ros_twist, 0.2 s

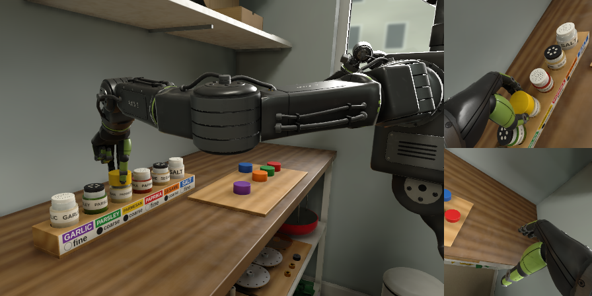R 452 -367 256, 0 -1 -100, 100 0 0, 96, tips 15 -12 123, 21 106 124, 4 106 125, -13 107 122, -28 104 102. L 553 475 112, 1 0 -100, -97 23 0, 43, tips 15 -15 124, 25 -74 126, 5 -73 126, -10 -42 56, -22 -42 51. Base. Camera -132 811 333, 69 -69 -21, -70 -71 2

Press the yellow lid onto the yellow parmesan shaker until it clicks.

right_twist: {linear: {x: 0.002, y: 0.000, z: -0.001}, angular: {x: 0.00, y: 0.00, z: 0.00}}
right_gripper: {position: 0.096}
right_thumb: {thumb_x: 0.000, thumb_y: 0.000, thumb_z: 0.000}
right_index: {index_x: 0.000, index_y: 0.000, index_z: 0.000}
right_middle: {middle_x: 0.000, middle_y: 0.000, middle_z: 0.000}
right_ring: {ring_x: 0.000, ring_y: 0.000, ring_z: 0.000}
right_little: {little_x: 0.000, little_y: 0.000, little_z: 0.000}
left_twist: {linear: {x: 0.003, y: -0.001, z: -0.001}, angular: {x: 0.00, y: 0.00, z: 0.00}}
left_gripper: {position: 0.028}
left_thumb: {thumb_x: 0.000, thumb_y: 0.000, thumb_z: 0.000}
left_index: {index_x: 0.000, index_y: 0.000, index_z: 0.000}
left_middle: {middle_x: 0.000, middle_y: 0.000, middle_z: 0.000}
left_ring: {ring_x: 0.000, ring_y: 0.000, ring_z: 0.000}
left_little: {little_x: 0.000, little_y: 0.000, little_z: 0.000}
cmd_vel: {linear: {x: 0.000, y: 0.000}, angular: {z: 0.00}}
